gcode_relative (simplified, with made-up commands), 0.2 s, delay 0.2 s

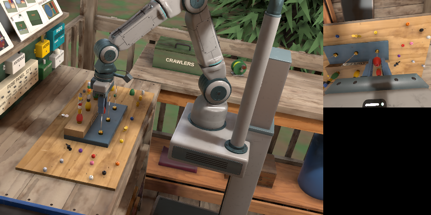R 429 270 145, 0 0 -100, -9 100 0, 22. Base. Camera 0 1448 865, 16 -86 -48, -96 -25 14

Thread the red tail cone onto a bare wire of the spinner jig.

G91 G1 X0.2 Y-0.1 Z-20.3 A0.4 B0.0 C0.0 S0.0
